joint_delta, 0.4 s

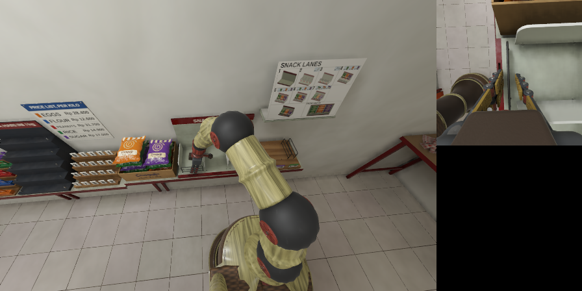R joints -25 19 45 84 28 29 -90, 531 303 914, 0 25 -97, 100 0 0, 29. Torso joints 306. Base. Head -6 53. Camera 52 188 1789, 60 -6 -80, -10 -100 0

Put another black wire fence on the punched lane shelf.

R500479488513485517517500
